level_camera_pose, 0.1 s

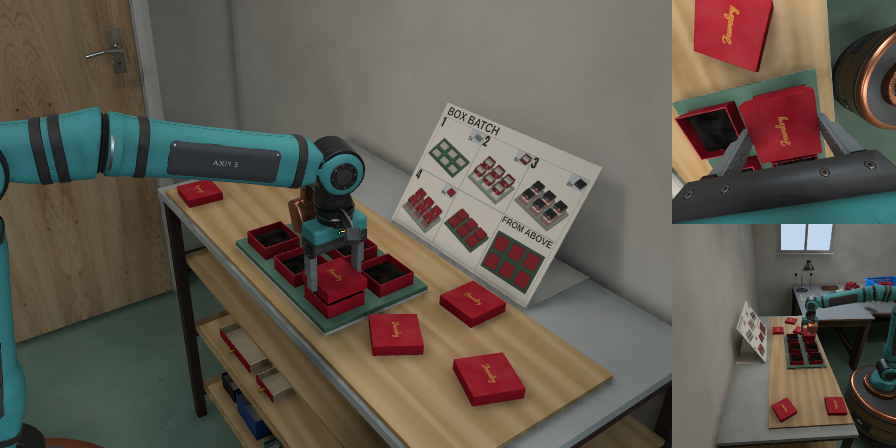R -3 692 1002, 0 100 1, -83 0 -55, 87. Camera 780, 0 50 86, 100 0 0
R499673500500600501417500445087

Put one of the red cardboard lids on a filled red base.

R499677500500600500417500445086
